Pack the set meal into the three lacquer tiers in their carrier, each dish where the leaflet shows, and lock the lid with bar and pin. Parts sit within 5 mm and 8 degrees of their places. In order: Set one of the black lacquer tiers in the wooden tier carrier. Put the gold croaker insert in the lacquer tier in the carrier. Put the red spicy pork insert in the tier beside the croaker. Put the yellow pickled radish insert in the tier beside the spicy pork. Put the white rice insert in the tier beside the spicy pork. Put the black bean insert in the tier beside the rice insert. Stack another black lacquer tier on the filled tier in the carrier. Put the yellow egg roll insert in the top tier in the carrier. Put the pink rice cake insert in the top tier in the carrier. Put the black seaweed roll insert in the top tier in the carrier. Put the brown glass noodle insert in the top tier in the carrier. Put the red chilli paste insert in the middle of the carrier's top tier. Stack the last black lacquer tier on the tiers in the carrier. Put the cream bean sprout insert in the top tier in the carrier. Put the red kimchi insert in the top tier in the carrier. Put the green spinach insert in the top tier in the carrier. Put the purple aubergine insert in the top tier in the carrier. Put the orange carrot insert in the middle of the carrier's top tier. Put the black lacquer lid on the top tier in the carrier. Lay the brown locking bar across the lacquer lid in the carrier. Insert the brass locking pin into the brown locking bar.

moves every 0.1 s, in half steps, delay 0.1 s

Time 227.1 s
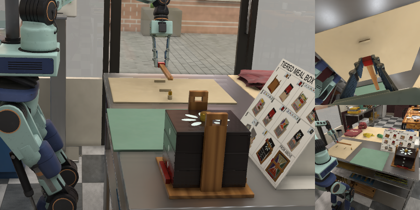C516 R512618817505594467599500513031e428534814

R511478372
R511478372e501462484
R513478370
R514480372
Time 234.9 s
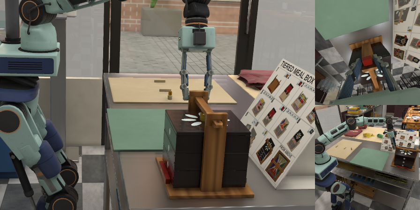C516 R533594606505594467599500513047e474528696

R502492499
R502478499
R500460500500498500500
R496444505500494500500
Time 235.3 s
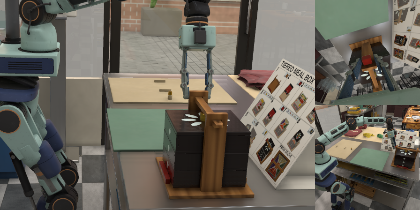C516 R534592606505594467599500513048e474528696

R496456531503482500484
R495484566506464501500
R491510594505450504500e495426594
R489522611505444504500e487426592
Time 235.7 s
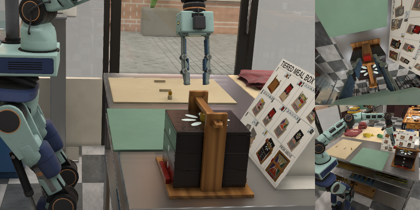C516 R533584613509595471596499527038e472518702

R489528616506442505500e476434575
R488532614508444507500e473446558
R491536617506444508500
R490534620505442506500
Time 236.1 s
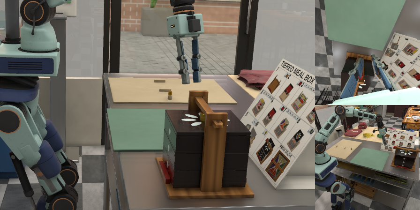C516 R531590637517596480576500565032e467503720

R490534620505442506500
R489532616506444508500
R491534617504444509500
R489534616503444508500e483482530
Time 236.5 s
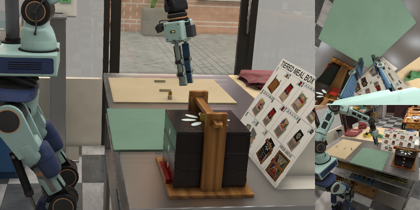C516 R529597663519598491542500591032e460494728

R489534618502442509500
R491534617502444509500
R491534614502444509500
R491534617500442507500
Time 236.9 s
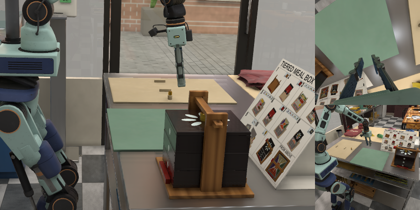C516 R527605688516599499501501600032e457490735

R489534618499442508500
R491534617499444508500
R491536617498444507500e503508540
R490534613496446505500e502510543
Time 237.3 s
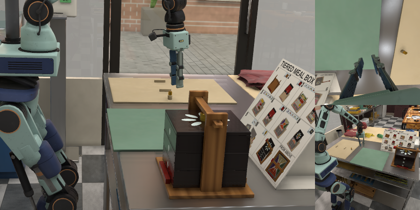C516 R524612714509600504458500591032e455490741

R488534617496444505500e502512543
R491534617496442505500
R491532612496446505500
R491530604495452504500
